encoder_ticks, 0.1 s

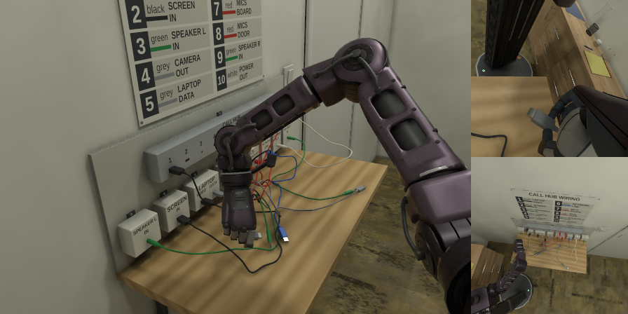R joints -15 130 -14 102 -26 61 66, 360 -377 982, 8 -23 -97, -16 96 -24, 5, tips 12 26 90, 15 49 91, 5 38 52, -9 36 46, -19 35 43. Torso joints 620. Base. Camera 330 215 1422, 6 -92 -40, -100 -5 -5
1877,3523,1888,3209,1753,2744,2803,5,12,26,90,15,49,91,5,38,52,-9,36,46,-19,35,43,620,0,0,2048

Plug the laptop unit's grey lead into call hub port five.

1877,3524,1889,3210,1753,2744,2803,0,15,49,75,19,29,76,5,38,52,-9,36,46,-18,35,43,620,0,0,2048
